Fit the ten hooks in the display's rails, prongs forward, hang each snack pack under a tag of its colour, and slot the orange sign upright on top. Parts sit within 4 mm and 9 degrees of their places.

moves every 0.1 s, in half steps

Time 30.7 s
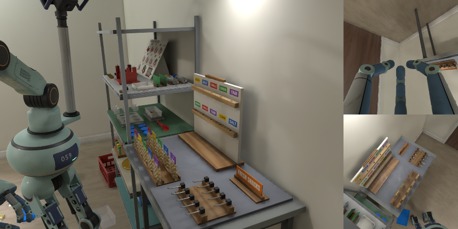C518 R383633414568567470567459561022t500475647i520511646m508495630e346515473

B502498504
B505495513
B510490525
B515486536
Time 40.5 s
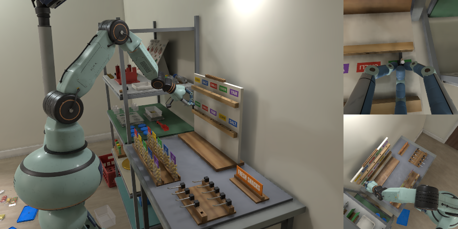C518 R525599610573559535495454588011t500484646i513508647m508495630e438502542

hold
hold
R504500502
R508502504497498499500
R511502505
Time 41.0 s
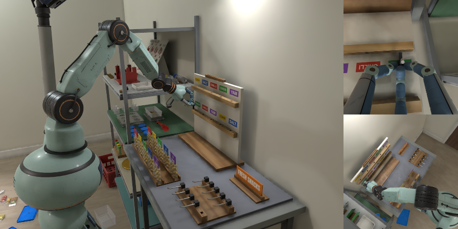C518 R525600610573559535495454589011t500484646i513508647m508495630e439502542

R511502505497498499500
R509502503496498498500
R509502503
R509504503
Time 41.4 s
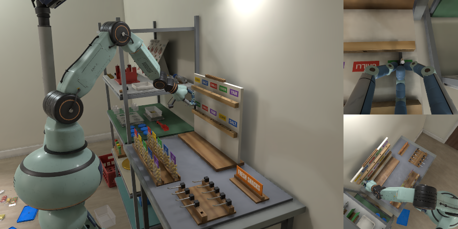C518 R528600611573559534493456590011t500484646i513508647m508495630e440503543

R509506503499500498500
R506508501
R501510502
R500510500498500501500
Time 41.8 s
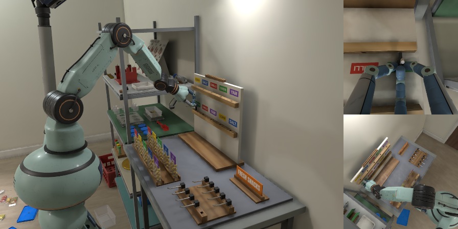C518 R529602611573559534493457590011t500484646i513508647m508495630e441505544

R500510500498498504500
R503510501499500506500
R503510501499500506500
R501510502498500504500
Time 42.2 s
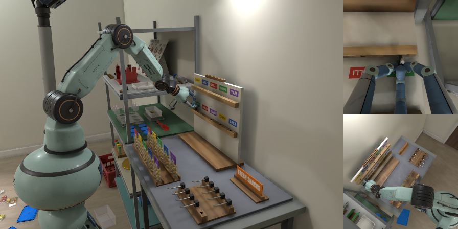C518 R529604611571562534494458590011t500484646i513508647m508495630e442506545

R500510500
R500512500499500503500
R502510499
R500506500
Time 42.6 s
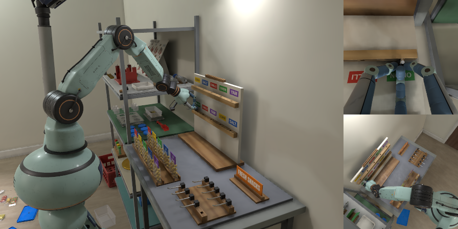C518 R529606611570563533495458591011t500484646i513508647m508495630e443507545

R500502500
hold
hold
Rt500487500i508505500
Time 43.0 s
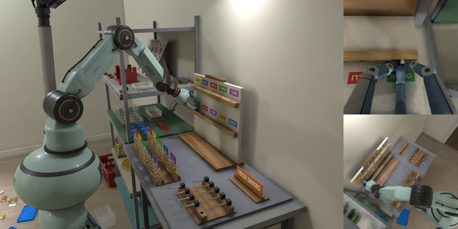C518 R529606611570563533495458591011t500484646i513508647m508495630e443507545

Rt500489498i507504499
Rt500490498i507504499
Rt500496500i504502500
Rt500501502i501500501
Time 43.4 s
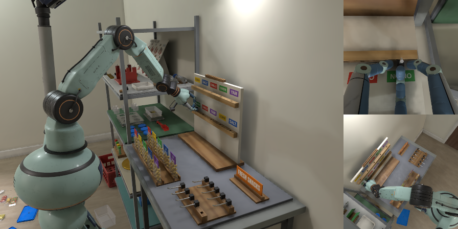C518 R529606611570563533495458591024t500472645i520512646m508495630e443507545

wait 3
Rt500501500
hold
hold
R487482495
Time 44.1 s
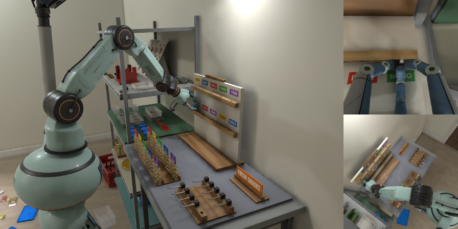C518 R529606611570563533495458591022t500475647i520512647m508495630e443507545

R472462488
R466452475
R467454462
R475464447498500501500
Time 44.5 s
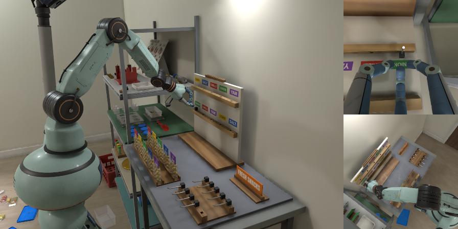C518 R523597606570563533494458591022t500475647i520512647m508495630e436499539

R484478431495502503500
R492492414492504506500
R495502401490506510500
R501510395489506512500
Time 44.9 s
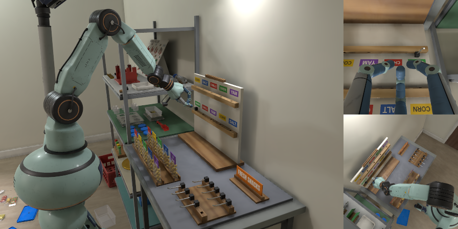C518 R520595588568568528498463593022t500475647i520512647m508495630e432491530

R504514400489504515500
R504516417492500517500
R502516433497498517500
R502514443500496514500
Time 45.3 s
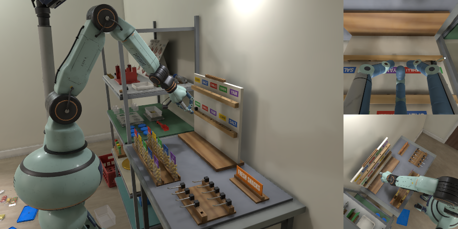C518 R520598570560576524503468595022t500475647i520512647m508495630e432489522

R503514447504496512500
R499514457504496509500
R502510467505496504500
R502508472507496500500e506500484
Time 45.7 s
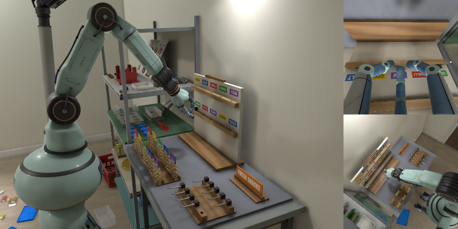C518 R521600561554579529502465594022t500475647i520512647m508495630e433488517

R495512465509494499500
R505508455511494495500
R507532447510498493500
R499516445511500488500
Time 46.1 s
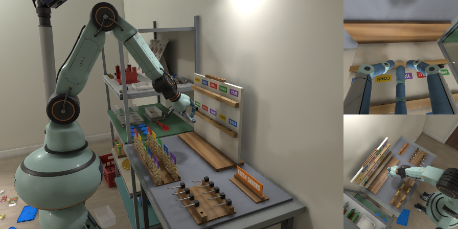C518 R521604552555576536498458591022t500475647i520512647m508495630e436488513

R494514431506502484500
R499522418502506482500
R501530407499508484500
R498532399496510488500
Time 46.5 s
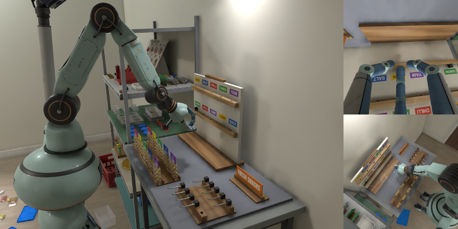C518 R521608535565567536495456590022t500475647i520512647m508495630e440490507

R496530396495508493500
R495532394495504496500
R495532397
R495530397500504500500
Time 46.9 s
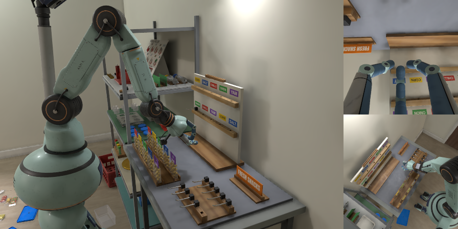C518 R520615512568566532497459591022t500475647i520512647m508495630e446493496

R493530395
R491530395
R492530396
R491530395499502503500
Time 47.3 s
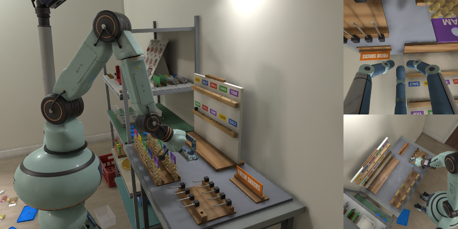C518 R518621490569566532498458591022t500475647i520512647m508495630e450498482

R490530393
R489528396
R490526393
R491524395
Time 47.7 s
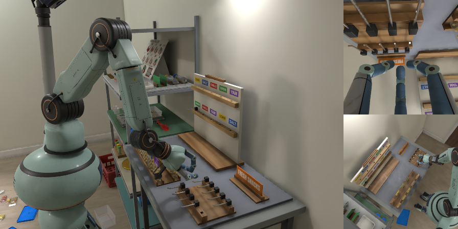C518 R516627467568566531499458591022t500475647i520512647m508495630e451504466

R491524402
R492520414
R493516430
R495510447
